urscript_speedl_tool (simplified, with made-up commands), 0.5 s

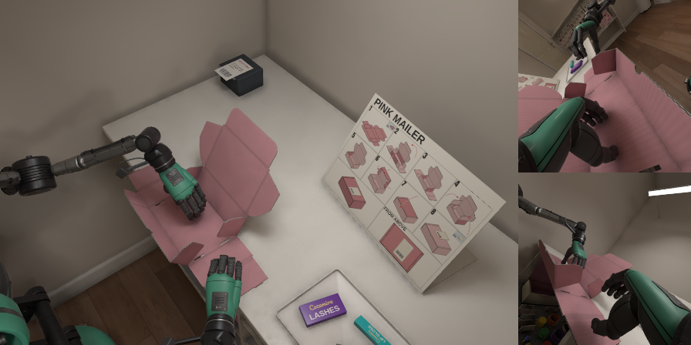R -113 959 525, 3 69 73, 1 -73 69, 51, tips 15 14 124, 21 80 125, 4 80 125, -13 81 121, -28 83 109. L -230 1002 762, 9 99 6, -65 1 76, 51, tips 15 -14 124, 21 -79 126, 4 -80 125, -12 -80 121, -28 -82 110. Base. Camera 1820, -2 75 66, 100 2 0

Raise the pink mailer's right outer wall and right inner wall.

right: speedl(in_tool([-0.035, -0.098, 0.001, 0.05, -0.36, 0.35]), a=5)
right: rq_move(119)
right: set_thumb([0.000, 0.000, 0.000])
right: set_index([0.000, 0.000, 0.000])
right: set_middle([0.000, 0.000, 0.000])
right: set_ring([0.000, 0.000, 0.000])
right: set_little([0.000, 0.000, 0.000])
left: speedl(in_tool([0.000, 0.000, 0.000, 0.00, 0.00, 0.00]), a=5)
left: rq_move(109)
left: set_thumb([0.000, 0.000, 0.000])
left: set_index([0.000, 0.000, 0.000])
left: set_middle([0.000, 0.000, 0.000])
left: set_ring([0.000, 0.000, 0.000])
left: set_little([0.000, 0.000, 0.000])
set_base([0.000, 0.000, 0.000])
